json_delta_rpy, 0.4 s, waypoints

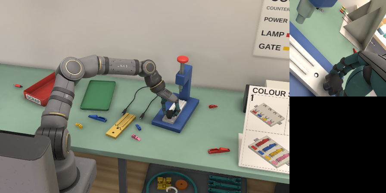R 476 -327 63, 1 0 -100, -24 -97 0, 18, tips -7 26 100, 22 53 105, 4 60 106. Base. Camera -762 -463 1010, 80 16 -58, 20 -98 1

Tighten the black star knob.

{"arm": {"position": {"x": -2.5, "y": 0.5, "z": 1.4}, "rotation": {"roll": 0.3, "pitch": 0.4, "yaw": -0.5}, "grip": 0.57, "thumb": {"thumb_x": 13.1, "thumb_y": -17.9, "thumb_z": 2.7}, "index": {"index_x": -1.9, "index_y": 16.0, "index_z": -0.3}, "middle": {"middle_x": -0.8, "middle_y": 13.2, "middle_z": -1.1}}, "base": {"forward": 0.0, "left": 0.1, "turn_left": 0.0}}
